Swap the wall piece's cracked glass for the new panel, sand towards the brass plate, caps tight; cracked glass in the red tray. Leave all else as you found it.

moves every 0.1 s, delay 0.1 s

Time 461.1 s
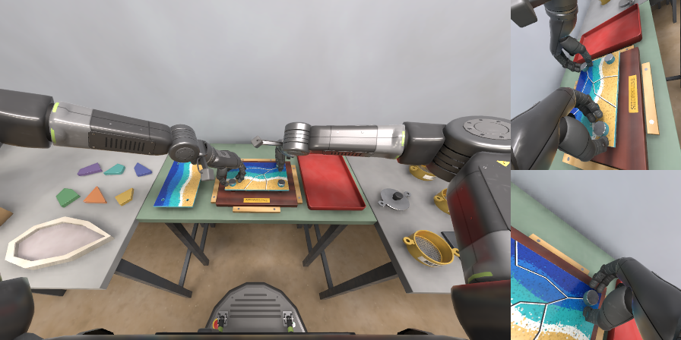C550 R523617357499600500509500600031t515524625i524569625m506570625r490540566l478539559e594551301 L481616337499600500412499453031t515476624i524430625m506430625r490459566l479461560e400529294 E500546

R499499499500533500500e472501512 L499500499500534500500e486558503
R500499499500537500500 L499499499500538499500e498553506
R500498500500544499500 L500498499500545499500
R501500499499549499500 L500500498500550500500
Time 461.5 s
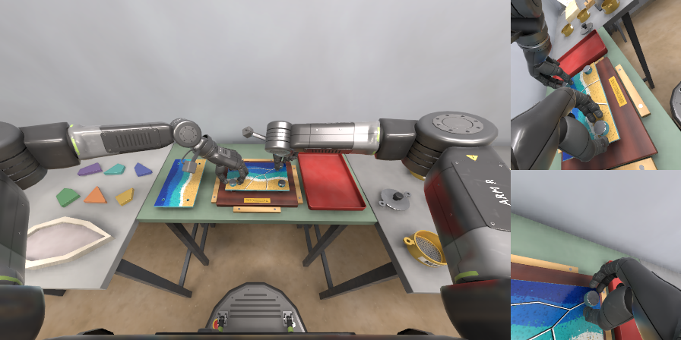C550 R524616357499600500552500586031t515524625i524569625m506570625r490540566l478539559e585551305 L481616337500600500400500496031t515476624i524430625m506430625r490459566l479461560e395549295 E500546

R500499498499538500500 L502499499500538500500
R501499498500518500500 L502499499500519500500
R501499498
hold
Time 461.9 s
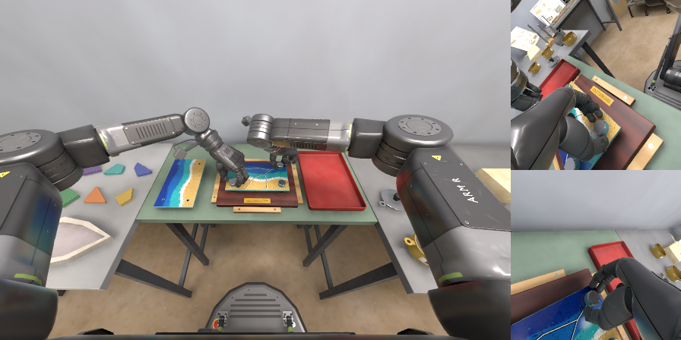C550 R524616357500600500582500557031t515524625i524569625m506570625r490540566l478539559e573555308 L481616336500600500408500538031t515476624i524430625m506430625r490459566l479461560e402556299 E500546

R500499499500500500500
hold
hold
Rt500505500i500496500m500496500 Lt500497500i499504500m500505500
